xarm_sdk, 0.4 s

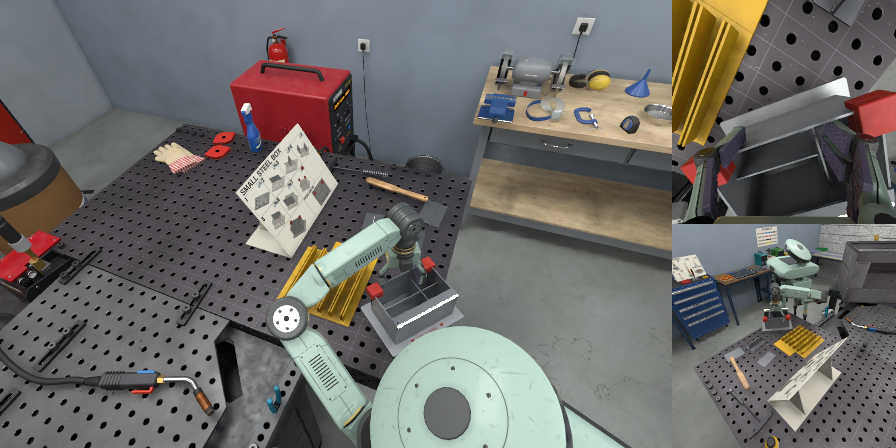R 465 -366 101, -2 0 -100, -64 -77 1, 93. Base. Camera 133 172 1001, 51 -47 -72, -72 -69 -7
arm.set_servo_cartesian([465.2, -365.8, 101.3, 179.3, 0.8, -39.4])
arm.set_gripper_position(656)
base.move(0.0, 0.0, 0.0)

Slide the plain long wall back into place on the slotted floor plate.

arm.set_servo_cartesian([485.7, -343.3, 102.2, 179.8, -0.2, -16.4])
arm.set_gripper_position(634)
base.move(0.0, 0.1, 0.0)
